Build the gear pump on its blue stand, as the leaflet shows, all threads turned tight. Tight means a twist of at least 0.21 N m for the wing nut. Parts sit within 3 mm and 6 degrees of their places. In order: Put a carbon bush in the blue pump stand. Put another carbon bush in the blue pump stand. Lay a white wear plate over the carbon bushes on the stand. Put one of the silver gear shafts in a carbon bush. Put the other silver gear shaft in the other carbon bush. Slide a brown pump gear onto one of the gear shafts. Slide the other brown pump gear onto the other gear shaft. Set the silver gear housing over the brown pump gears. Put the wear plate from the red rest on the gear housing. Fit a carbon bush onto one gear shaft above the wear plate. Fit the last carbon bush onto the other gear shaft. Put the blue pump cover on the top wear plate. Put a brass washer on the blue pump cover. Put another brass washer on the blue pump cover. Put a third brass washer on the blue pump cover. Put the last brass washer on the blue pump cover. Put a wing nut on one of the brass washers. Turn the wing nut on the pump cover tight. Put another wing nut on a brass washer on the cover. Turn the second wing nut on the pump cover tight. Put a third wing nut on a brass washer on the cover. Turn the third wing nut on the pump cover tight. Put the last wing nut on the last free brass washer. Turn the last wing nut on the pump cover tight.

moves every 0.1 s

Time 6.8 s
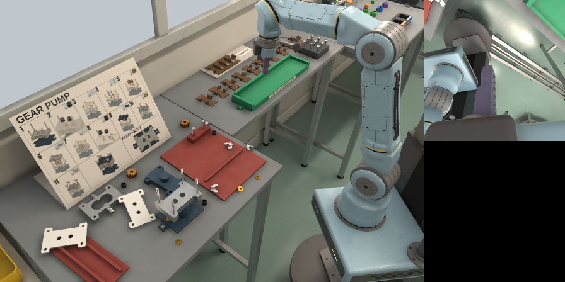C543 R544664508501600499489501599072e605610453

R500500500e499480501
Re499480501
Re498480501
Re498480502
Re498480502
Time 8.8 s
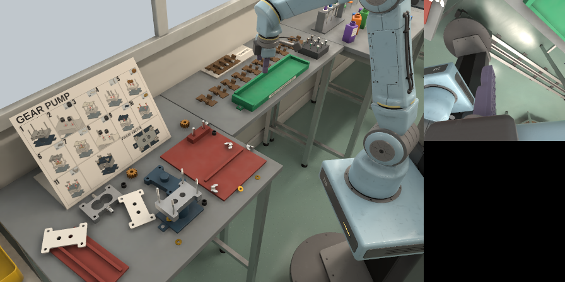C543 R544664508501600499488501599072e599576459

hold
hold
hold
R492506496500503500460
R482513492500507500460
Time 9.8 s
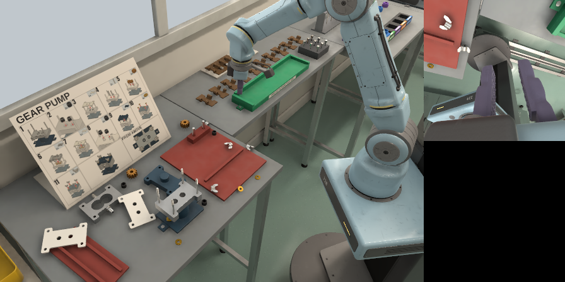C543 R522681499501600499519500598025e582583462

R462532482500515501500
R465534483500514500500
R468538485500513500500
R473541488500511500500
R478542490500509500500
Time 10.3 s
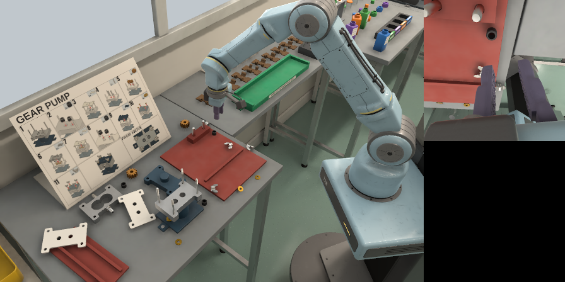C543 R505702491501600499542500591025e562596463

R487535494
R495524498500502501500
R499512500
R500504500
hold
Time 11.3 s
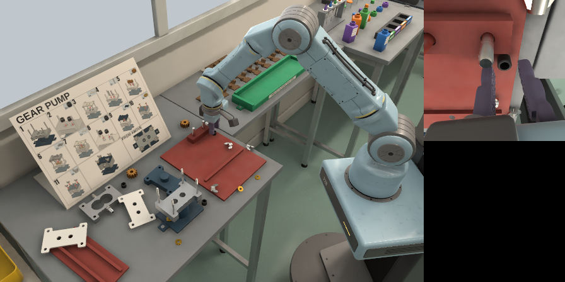C543 R502715489502600500549499587025e553605463

R501506500
R501503501
R500501501
hold
hold
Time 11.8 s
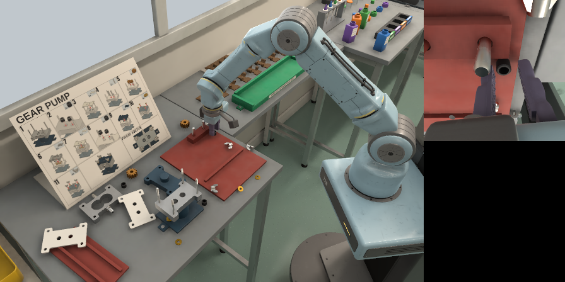C543 R503716490501600500549499587025e552606464

R500500500500500500475
hold
hold
hold
hold
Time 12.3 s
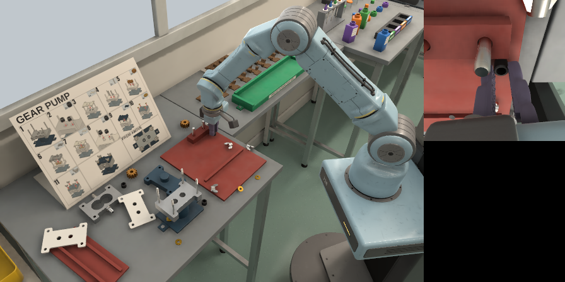C543 R502716490501600500549499587015e552606464

hold
hold
hold
R500490497
R498480492
R494476477500499500500
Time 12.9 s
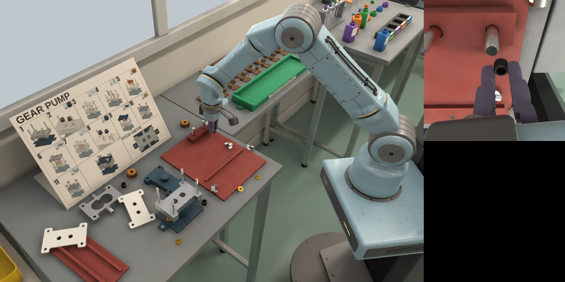C543 R502711487501600500549499587014e554603462

R490477463
R489478455500499500500
R489479453500499500500
R488480453500499500500
R488480453500499500500
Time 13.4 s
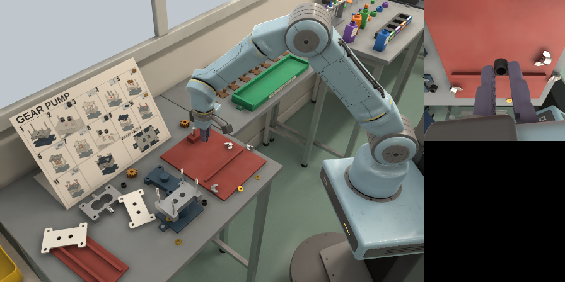C543 R495699462501600501547499588014e556597447

R488479454500499500500
R488480453
R488480453500499500500
R488480453499498500500
R488479453
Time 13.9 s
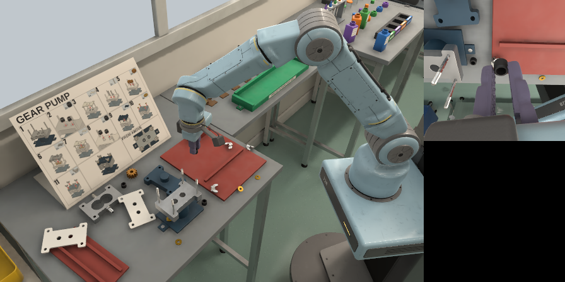C543 R488688437501600500545499589014e558595434

R488480454500499500500
R488480453500499500500
R489482454
R490494458
R491510465500499500500
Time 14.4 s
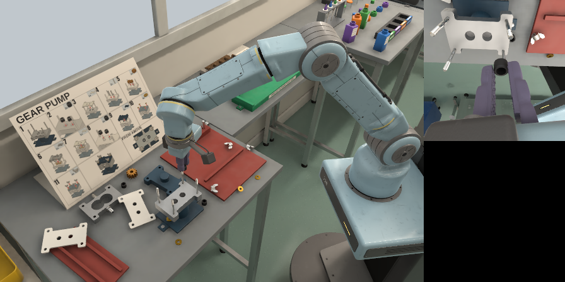C543 R481681413501600501544499590014e557597422

R494530480
R498542494
R500539500
R500527501
R501513501
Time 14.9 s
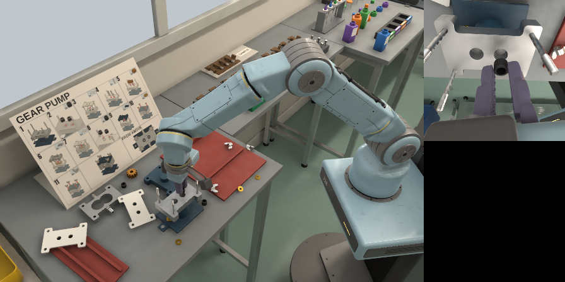C543 R480698410501600501544499590014e550604419

hold
R500500500
hold
hold
R499503500499500500500
R499506501498500501500
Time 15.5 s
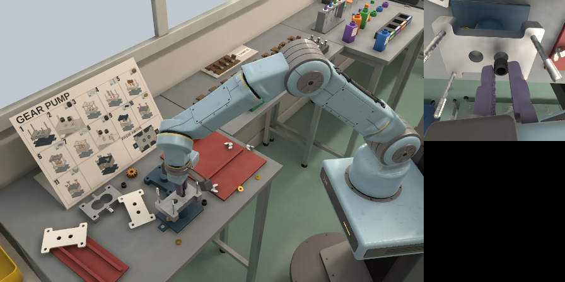C543 R480699410501600500544500590014e549605419

R499506501
R500505500
R500505499
R500506500
R501506500
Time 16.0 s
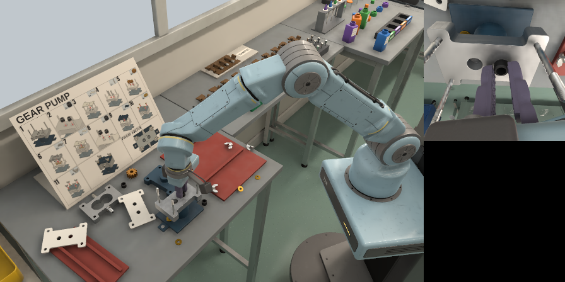C543 R480702410500600499544501590014e548606419

R500505500
R500503500
hold
hold
R500496500
R500492500500501500500
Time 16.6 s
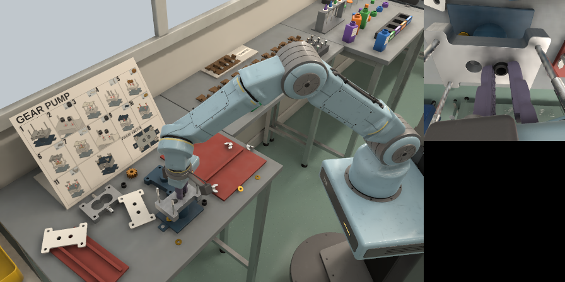C543 R480703410500600499544501590014e548606419

R499493501500507500500
R499498501500514500500
R499500500500517500500
R500500500500517500500
R499500501500517500500
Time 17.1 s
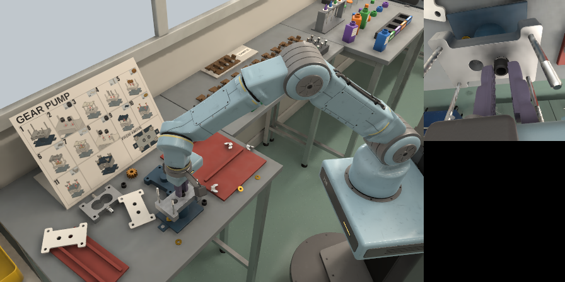C543 R480701410500600499563501577014e549606417

R499500501500517500500
R499500501500516500500
R500500501500517500500
R499500501500517500500
R500500500500515500500
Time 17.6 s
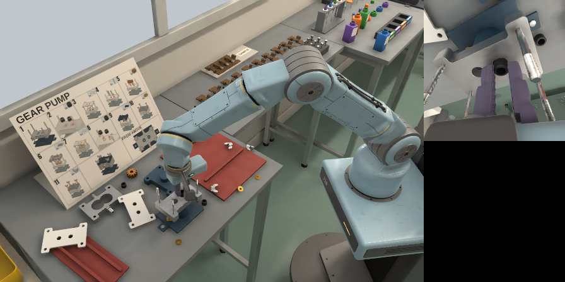C543 R479701411500600500585501553014e549606414

R500502500500510500500
R500505501
R500506501
R500508501
hold
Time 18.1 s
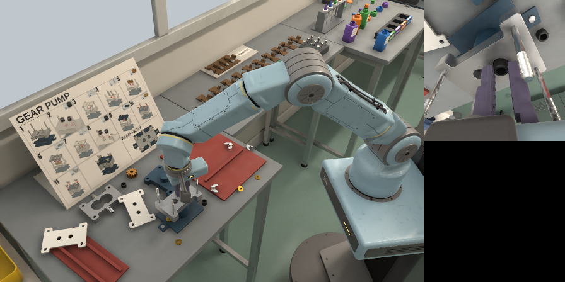C543 R479702411499600500589501545014e549607413

hold
R500506500
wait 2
R500503500
R499501500500500500510
R499501500500500500506
hold
R500500500
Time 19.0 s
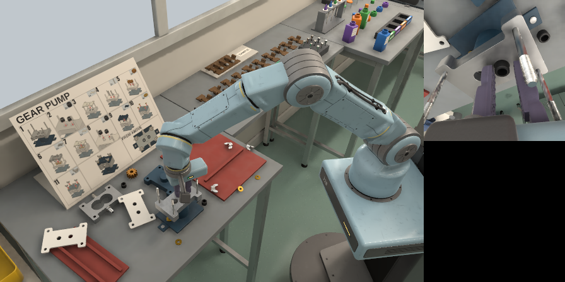C543 R479702411499600500589501545021e549607413

R500499500
R500498500
R499496499
R499494499
R500493500
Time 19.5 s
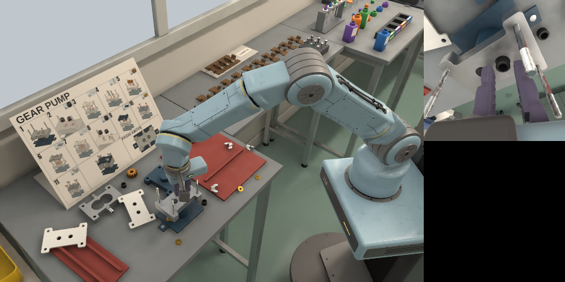C543 R479700410499600500589501545021e549607413

R503495502
R507498503500500499500
R508500503501500499500
R507501503501500499500
R504503502
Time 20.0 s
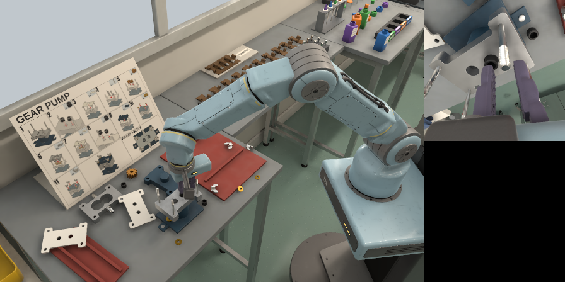C543 R482699412501600501589499545021e551604413

R501505501
R500508500
R500510500
R501511500
R501516500
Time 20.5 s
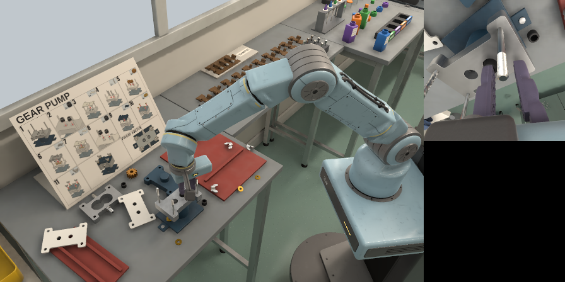C543 R482701412499600500589500545021e551605413

R501520500
R501521500
hold
hold
R501505500
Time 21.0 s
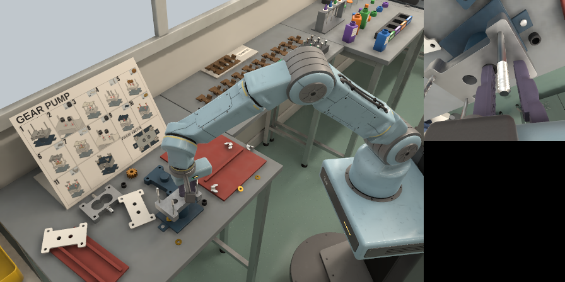C543 R482703412500600500589500545021e550606413

R501494500500499499500
R502478501500495501500
R504465502501490503500
R505470502501486504500
R505480501501483505504
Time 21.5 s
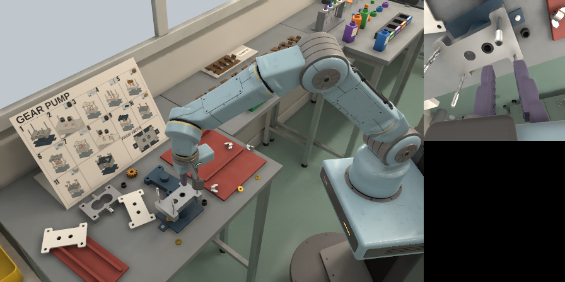C543 R484691412496600501580503560021e556599415

R506486502502482505500
R506489502502482505500
R506492502501482505500
R506494502501482505500
R506494502501483506500
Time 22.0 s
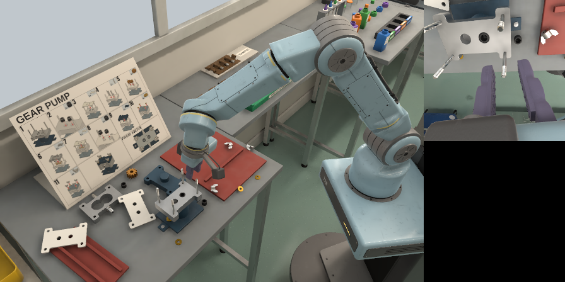C543 R487686413486599500554508584025e563592419

R505495502501483506500
R506496502501483505500
R506497501502482505500
R506498501502482505500
R506498502501482505500
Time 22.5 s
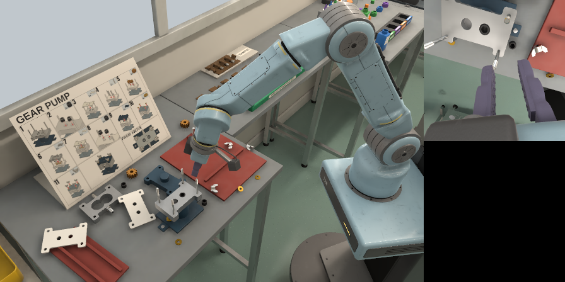C543 R490684414476597496523509597025e568587424

R506499502501483505500
R507499502501483506500
R507501501501482505500
R506502501501482505500
R506505501501483505500
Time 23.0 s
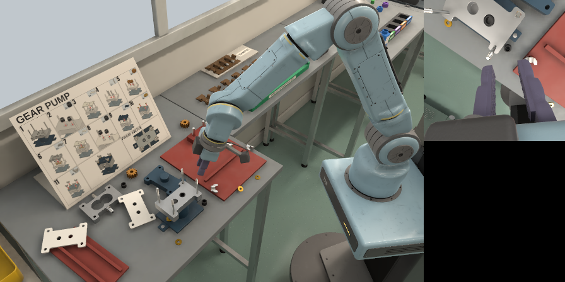C543 R494685415469595489488508599025e572584432

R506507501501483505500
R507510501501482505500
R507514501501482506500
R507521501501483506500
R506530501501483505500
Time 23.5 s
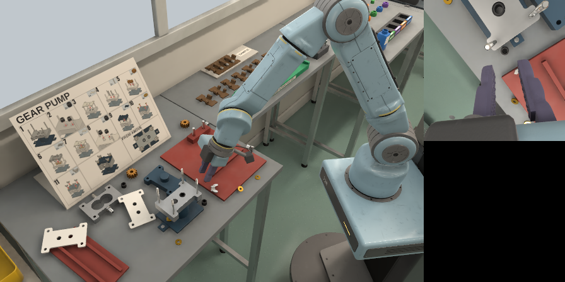C543 R498693415465591480456503590025e570586441

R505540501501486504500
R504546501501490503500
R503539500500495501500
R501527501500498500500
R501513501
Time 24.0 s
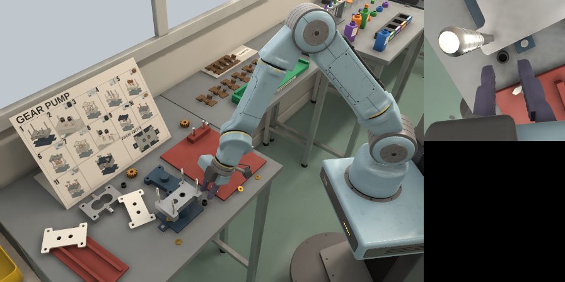C543 R499712416465591476444501583025e557596448

R500504500
hold
R500500500
R501500499
R502500497502502497500
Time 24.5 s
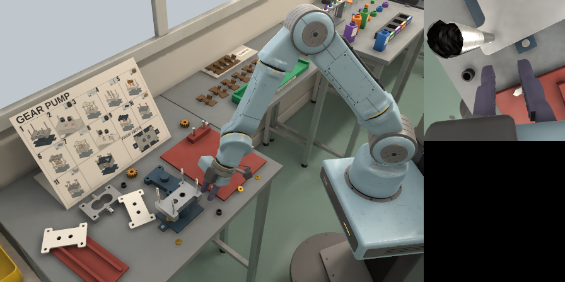C543 R500713415466591476445501583025e557597448

R504501495503504494500
R507501491505507491500
R509501490507509487500
R511500487508509486500
R511501488508509486500
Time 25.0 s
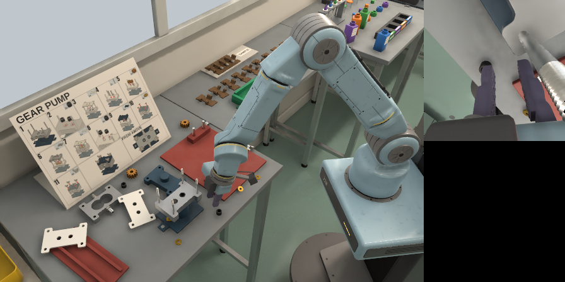C543 R504713410483598490457502590025e558595430

R511502488508509486500
R510503488507509487500
R507509492505506490500
R503514497503503494500
R501512500
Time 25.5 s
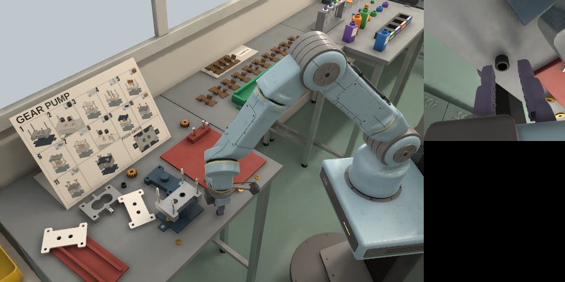C543 R508717406501600501468500595025e555599417

R500506500
R500503501
hold
hold
R500499500500500500475
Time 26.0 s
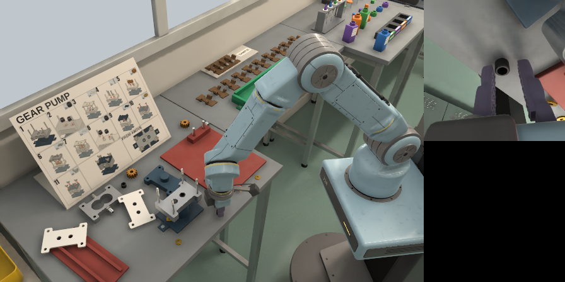C543 R508718406501600501468500595025e554600416

hold
R500500500
hold
hold
hold
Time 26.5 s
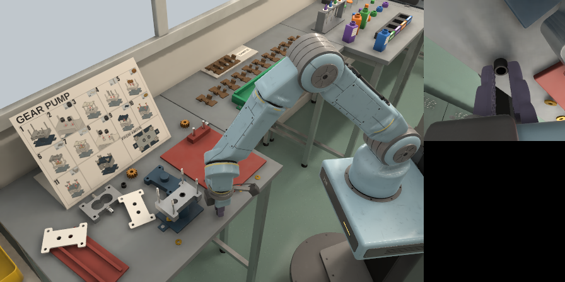C543 R508718406501600501468500595014e554600416

hold
hold
R500491500
R500480500
R499467500
R497458499
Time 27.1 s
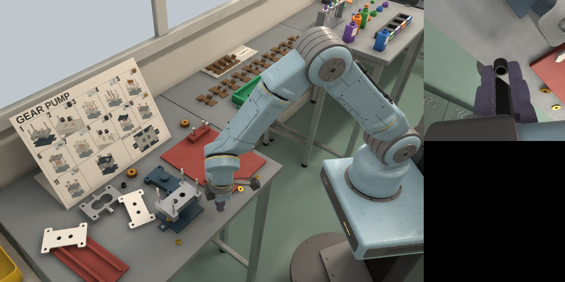C543 R508710406501600501468500595014e559596418

R493453499
R488453499
R481455499
R474460498
R465470496
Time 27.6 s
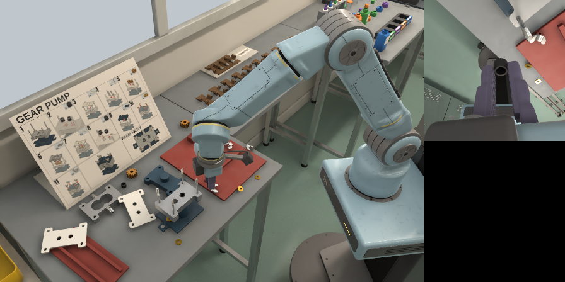C543 R499685406501600501468499595014e566589420

R458481496
R457499496
R460515496
R471531497
R483539498500499501500
